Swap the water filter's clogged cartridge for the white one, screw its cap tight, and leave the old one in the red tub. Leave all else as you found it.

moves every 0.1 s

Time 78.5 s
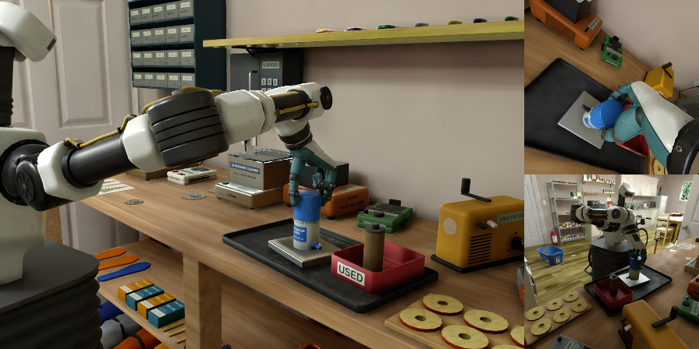C512 R529570498491599494584510554053t514512624i524581625m506581625r490540565l479539559e476521417

R499498499500529500500t504541488i498480496m500481494l501500497
R499498499500540500500r500500497
R499498499500546500500t504541488i498478496m499479494r500500497l501501498
R500498499500552500500t504536490i498480496m499481495l500500498
R500498499500557500500t503530493i498484498m500485497r500500497l500500498
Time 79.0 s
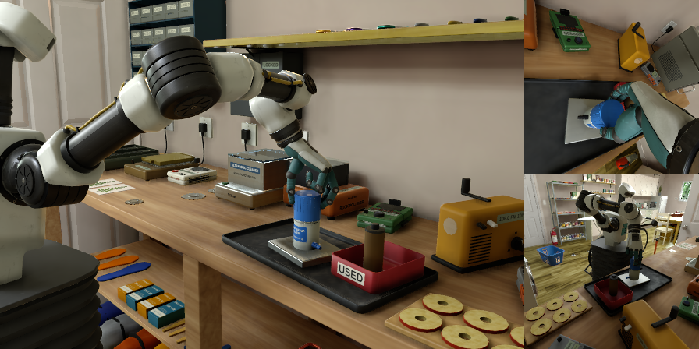C512 R529571497489599501599511489050t514514625i525579625m506579625r490540561l479540555e472502431

R499498499500561500500t503522496i498489499m500489498l500500498
R498498499500562500500t503517497i498492499m500492498r500501497l500501498
R498498499500562500500t503513498i499494499m500494499l500501498
R498498499500562500500t503510499i499495499m500495499r500501498
R498498499500563500500t503512499r500501499l500501499
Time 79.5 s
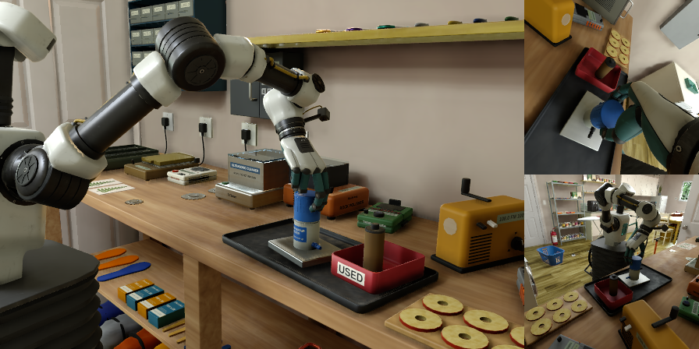C512 R529571497496599510538510408052t514512624i524579625m506579625r490541557l478540552e472496457

R497498499500563500500t504519498i499491499m500491498
R497498500501562500500t504528495i499487498m500487497r500501499
R498498500501562500500t505532493i498484498m500485496
R498498500501562500500r499501499
R498498500501563500500t504529494i498485498
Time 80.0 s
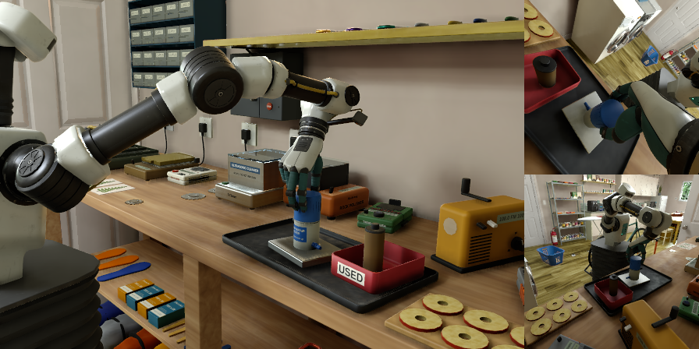C512 R528571498507599507437510423050t515514624i524580625m506579625r490542556l478541551e480507467

R498498500501563500500t504527495m500486497
R498498499502562500500t503525495i498486498m500487497
R499498499501562500500t502522496i498488498m500489497l500501499
R499498499501563499500t502520497i499490499m500490498
R499498500501562499500t502518497i499490499m500491498
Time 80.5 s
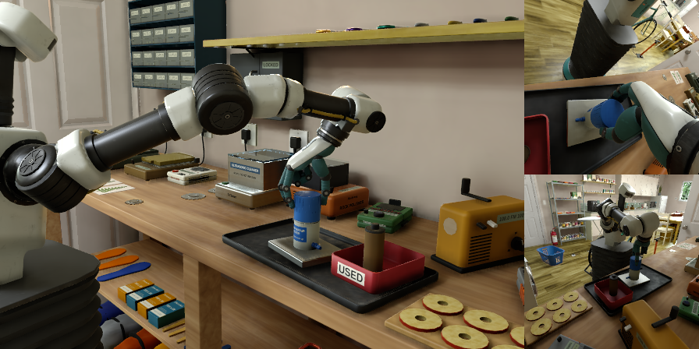C512 R529571498510599497403511520051t515514624i524580625m506580625r489543556l478542551e484514456

R499498500501559499500t503517498
R499498500501557500500
R499498500501553499500t503520497i498489499m501490498
R499498500501551499500t503523496i498488498m501489497
R499498499501548499500t504524495i498487498m500488497
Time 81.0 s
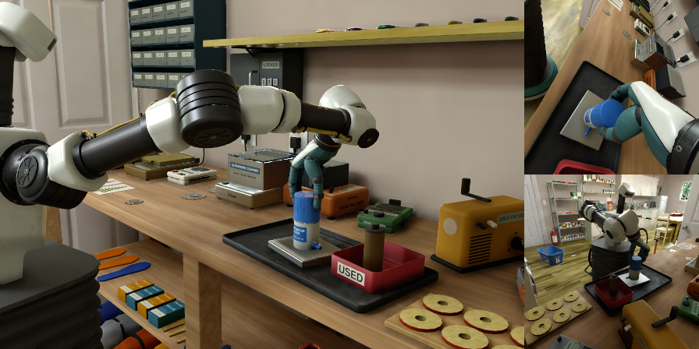C512 R529571498503599489460511591051t514513624i524580625m506580625r489543556l478542551e481517431

R499498499501545499500t504525495
R499498500500543499500m500487497
R499498500500539499500i499486498
R499498500500534499500t502519497i499489499m500490498
R499498500500522499500t500506500i499496500m500497500
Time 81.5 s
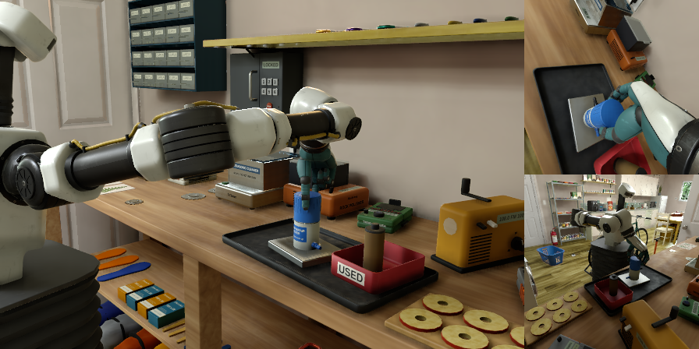C512 R529571498496599490529510595051t515514624i524580625m506580625r489543556l478542551e478527417

R498498500500511499500t500499500i499501500m500501500
Rt500497500i500503500m500503500
Rt500496500i500505500m500505500
Rt500495500i500506500m500506500r500500503l501498503
Rt500497500i500503500m500503500r500499504l501497505
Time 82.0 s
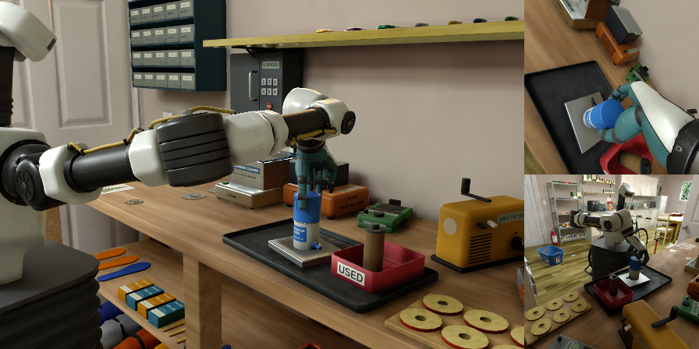C512 R529571498496599491538510592061t515509625i524585626m506585625r489543556l478542551e478529416

Rr501498507l501498506
R498498500500493500500t500495500i500504500m501505500r500499504
R498498500500480500500r500501503l501500504
R498498500500468500500i500504500r500500502l501499502
R498498500500462500500m500501500r500500502l500500502
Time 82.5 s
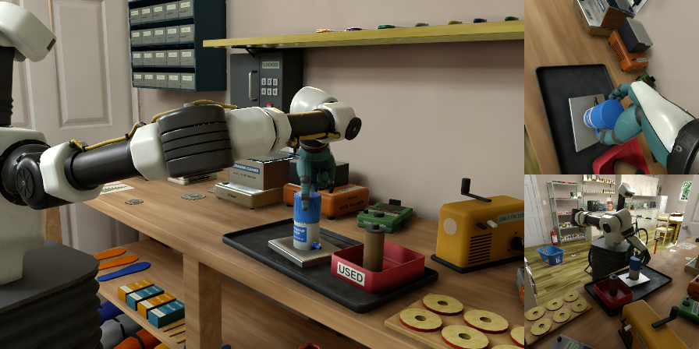C512 R529571498498599490515511598072t515503625i524590626m507591625r490542563l479539558e479525419

R498498500500459500500l500500501
R497498500500456500500r500499501
R497498500501452500500r500499501
R497498500501450500500
R498498499501447500500r500500501
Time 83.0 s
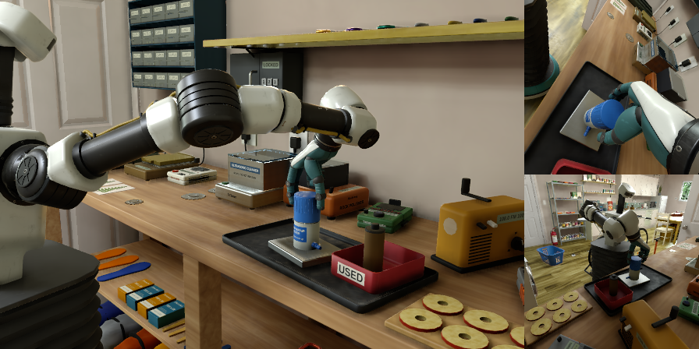C512 R529571498506599491441510580073t514503625i524591626m506591625r490540565l479539559e482515436

R498498499500445500500
R498498499500442499500
R497498499500440500500
R497498498500438500500
R498498498500437500500
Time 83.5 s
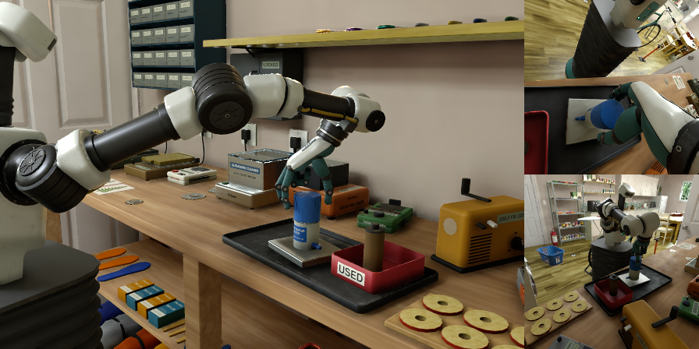C512 R529571498511599501401511492073t514503625i524591626m506591625r490540566l479539559e484513460

R499498498500438500500
R499498498500438500500
R499498498500438500500
R499498498500438500500
R500498499500439499500
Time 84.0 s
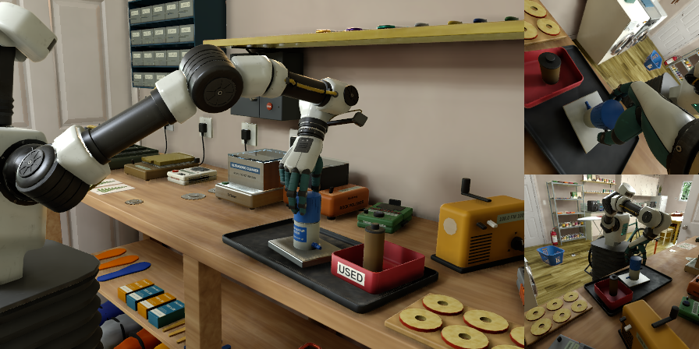C512 R529571497504599510461511409073t514503625i524591626m506591625r490540566l479539559e478504466

R500497499500438499500
R500497499499438500500
R500498500499438500500
R500499501500438500500
R499498501500438500500
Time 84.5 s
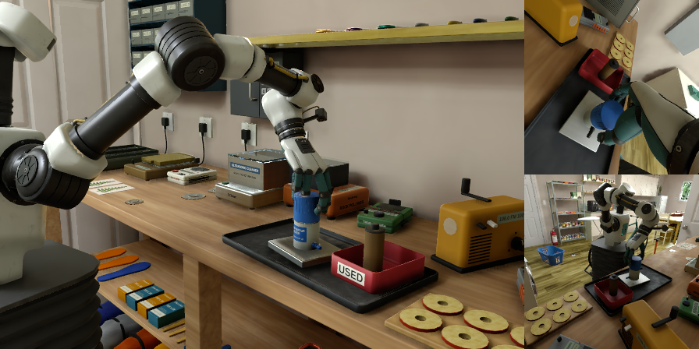C512 R529571497493599508563511423073t514503625i524591626m506591625r490541566l479539559e471495451

R499498501500438500500
R499498501500439500500
R499498501500443500500
R498498501500447500500
R498499502500452499500
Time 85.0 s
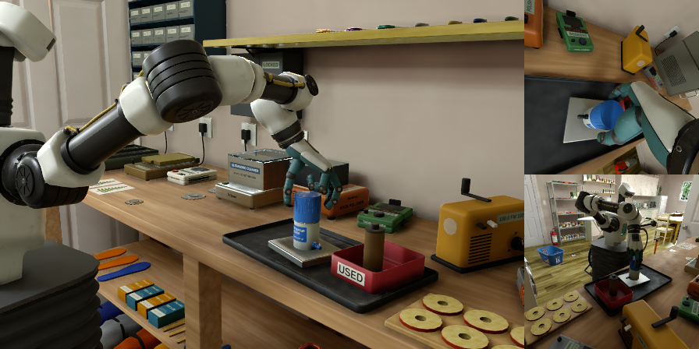C512 R529571497489599499599511513073t514503625i524591626m506591625r490540566l479539559e473508425

R498499501500459499500
R498498500500469500500t501510500i500490500m500489500
R498498500500482500500t501511500i500489500m500488500
Rt500511500i500489500m500489500
R498498500500500500500t500503500i500495500
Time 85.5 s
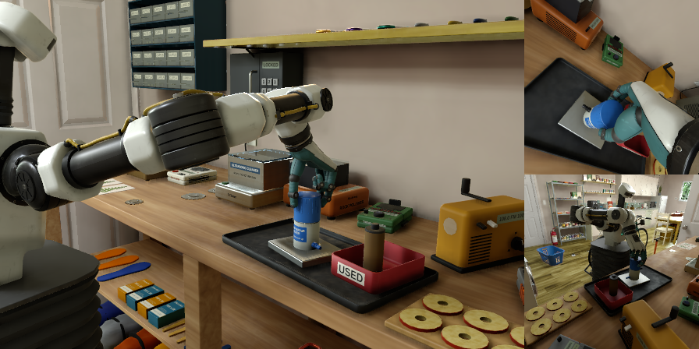C512 R529571498491599494583510556054t515511625i524581626m506580626r490540566l479539559e476522416

R499498500500508500500t500505500
R499498499500520500500t502521497i499490499m500490497r500500498l500500498
R498498499499532500500t503537491i498483497m499482495r500500497
R498498499500542500500t504542488i498480496m499480494l501500497
R499498499500548500500i498478495m499478493r500500497
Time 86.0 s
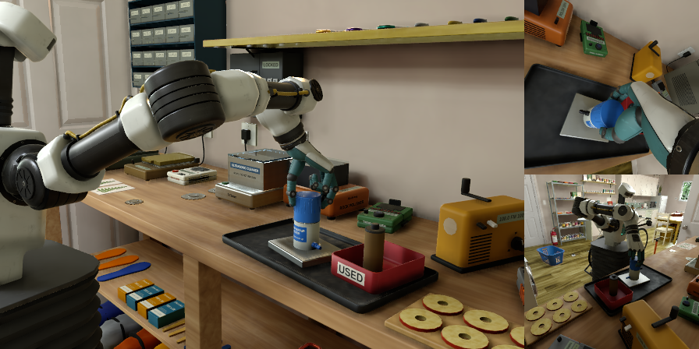C512 R529571498489599498598511519050t515514624i524579626m506579625r490540563l479539557e474510423

R499498499500554500500t504537490i498480496m500480494r500500497l501501498
R499498499500559500500t503531493i498483497m500483496l501501498
R498498499500562500500t502525495i498487498m500487497r500500497l500500498
R498498499500562500500t502517497i499491499m500490498l500500498
R498498499500562500500t502513498i499493499m500492498r500501497l500500498
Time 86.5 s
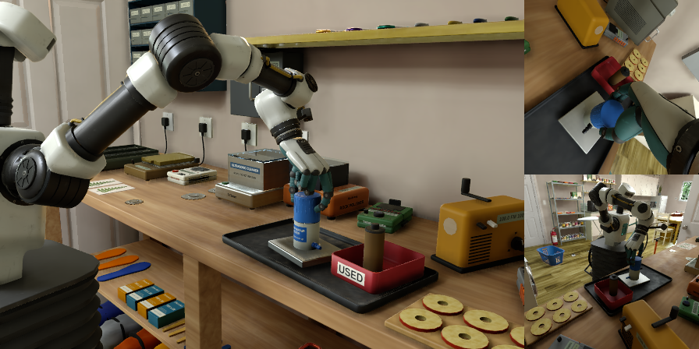C512 R529571497493599508568511427051t515513624i524579625m506579625r490540559l479540554e471495450

R497498499500562500500t502510499i499495499m500494499r500501497l500501498
R497498499500562500500t502511499i499494499m500493499l500501498
R497498500500562500500t503518498i499491499m500491498r500501499
R497498500501561500500t503526496i499487499m499486497r499502499l500501499
R498498500501561500500t503531494i499484498m499484496
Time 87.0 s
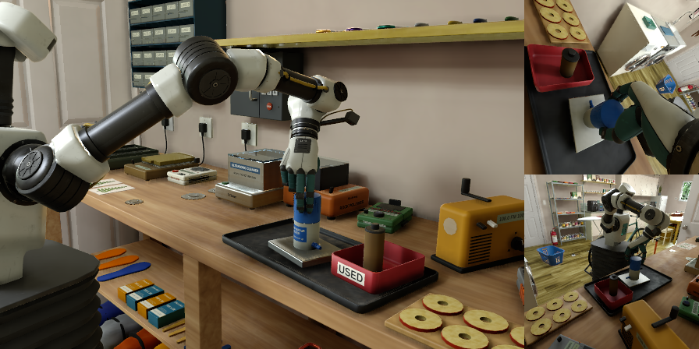C512 R528571498503600509468510406051t515513624i524580625m506579625r490542557l478541551e477503466

R498498500501562500500t503530494
R498498500500562500500t502528494m500485496
R498498500500562499500t502526495i498486497m500486496
R498498500500561499500t502524496i498487498m500487497
R498498500501562499500t502522496i498488498m500488497
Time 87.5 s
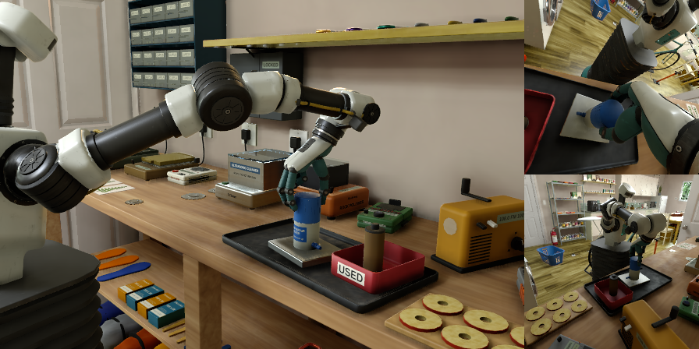C512 R528572498510599501402510483051t515513624i524579625m506579625r490543556l478542551e484513462

R499498500501562499500t502521497
R499498500501562499500t502519497i499489499m500489498
R499498500500560499500
R499498500501557499500i499490499
R499498500501552499500t503519497
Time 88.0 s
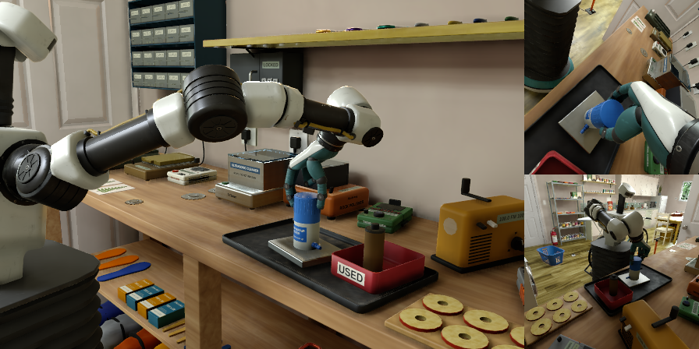C512 R529572498506599491436511576051t515513624i524579626m506579626r490543556l478542551e482515438

R499499500501548499500i499489498
R499501500500542499500t503520497i499488498m500488497
R499502500500536499500t505521497
R499502500500530499500i498489499
R500502500499525499500t509521497m499487497
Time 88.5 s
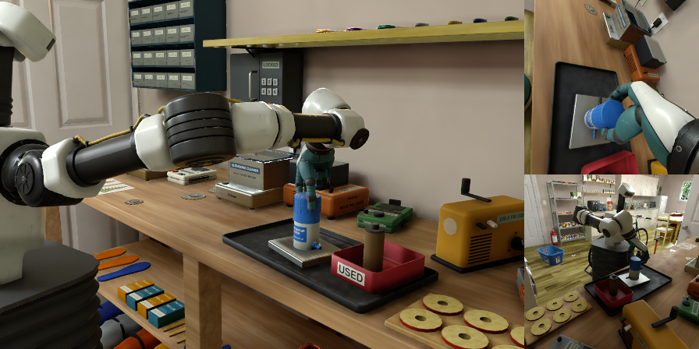C512 R528572498499600490499510600051t510513624i525578625m507580625r490543556l478542551e479524421

R500502500499520499500t511522497
R500502500499513498500
R500501500499507498500t513522497
hold
Rt517521497i497491498
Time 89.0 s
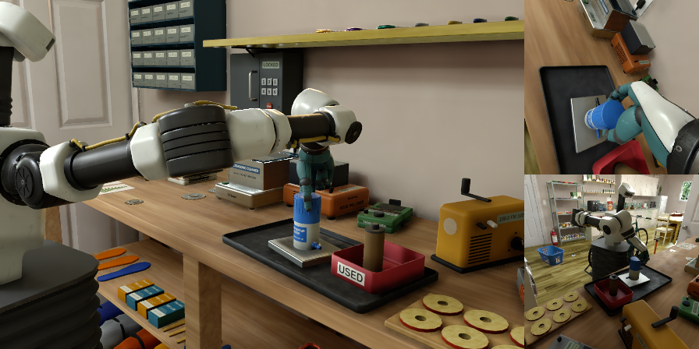C512 R528572498497599490518510598051t508513624i525577625m508580625r490543556l478542551e479526418

hold
Rt513517499i497493499m498489498
R501500499500500499500t506507500i499497500m499496499
R501498499500497499500t500499500i500501500m500501500
R500497500t500497500i500503500m500503500
R500498500499499498500t500495500i500505500m500504500
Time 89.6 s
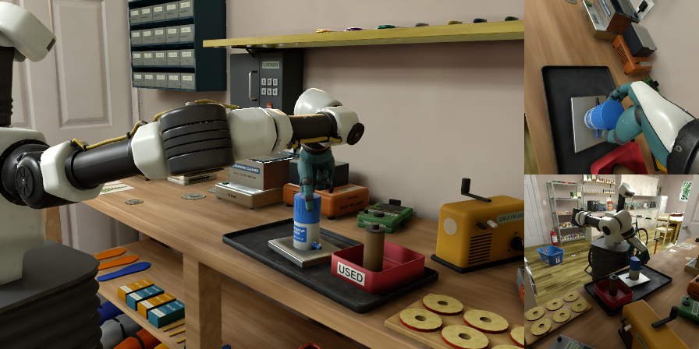C512 R529572498497599490514510598056t508510624i525580625m508582625r490543556l478542551e479526419

Rt503493500i499510500m499508500r500500503l500500502
Rt505496500m499505500r500500504l500499503
Rt505498500i499504500r501496505l501497504
R498497500t504498500i499503500m499503500r500498505l501498505
R498494500t502487500i499510500m500513500r500500503l500500503
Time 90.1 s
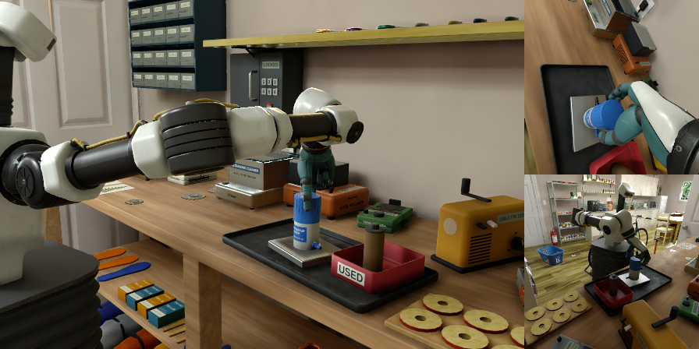C512 R529572498499599490514510598070t514504624i524590625m507589625r490540562l479539556e479526419

R498489500500499500500m500513500r500501503l500500503
R498480500i500509500r500500502
R498471499500499500500l501499502
R499465499500498500500i500502500r500499501
R498464500r500499501
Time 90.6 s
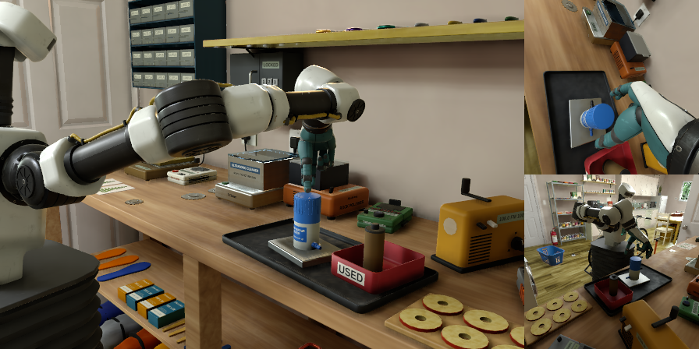C512 R529560498499599490512510599094t514492624i524601626m507601625r490540565l479539559e477518421

R498471500r500500501
R498480500500499500500
R499490499
R499495500
hold
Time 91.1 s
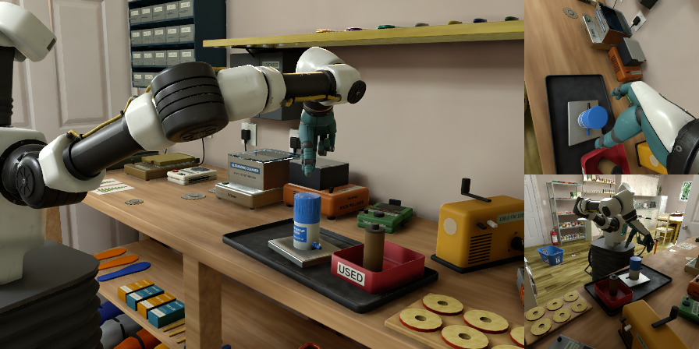C512 R529553498498599490511510599094t514492624i524601625m507601625r490540566l479539559e476513424

R498498500
hold
hold
hold
hold
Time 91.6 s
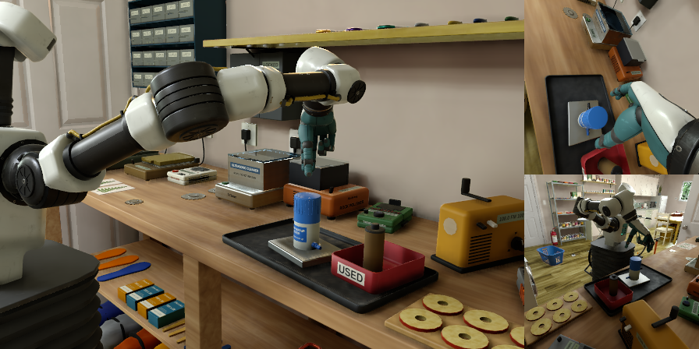C512 R529553498498599490511510599094t514492624i524601625m507601625r490540566l479539559e476513424

hold
hold
hold
hold
hold
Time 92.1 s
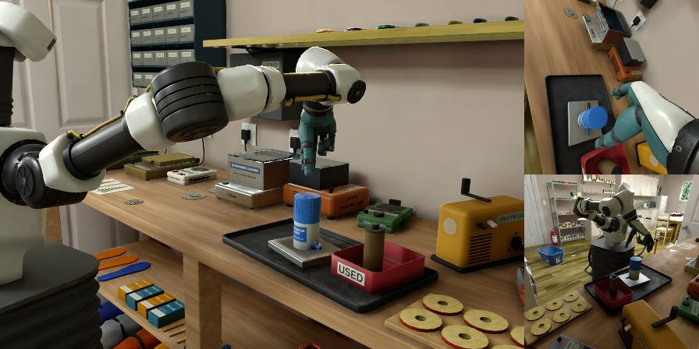C512 R529553498498599490511510599094t514492624i524601625m507601625r490540566l479539559e476513424

done
